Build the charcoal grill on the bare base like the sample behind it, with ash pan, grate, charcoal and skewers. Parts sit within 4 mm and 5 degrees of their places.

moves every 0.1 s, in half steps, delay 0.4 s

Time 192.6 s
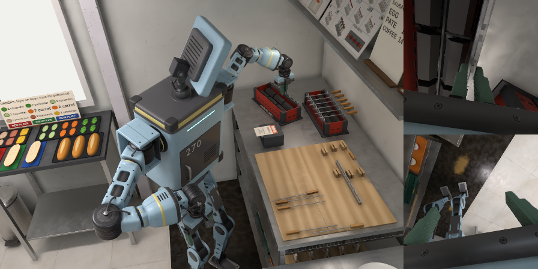C537 R461796492500600500433500426110e390733463 L589807746500600500593500538012e526720715

L500510500
hold
hold
L501502503
hold
hold
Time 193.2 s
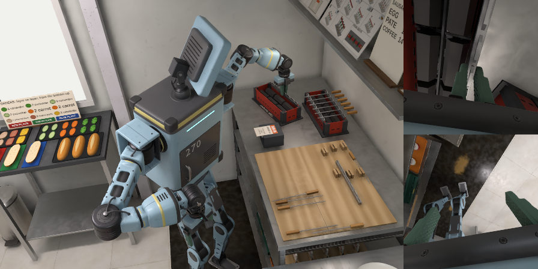C537 R461796492500600500433500426110e390733463 L589807746500600500593500538012e526721715

hold
L500500500
hold
hold
hold
L500500500500500500510
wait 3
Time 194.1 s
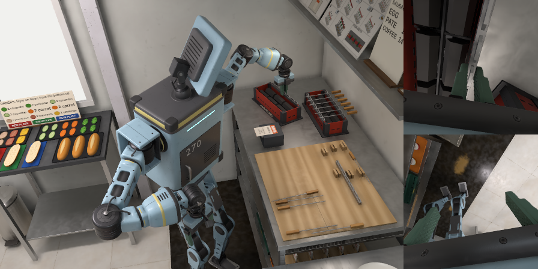C537 R461796492500600500433500426110e390733463 L589807746500600500593500538012e526721715

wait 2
L501482498
L499466497
L499458497
L499462497
L500476500
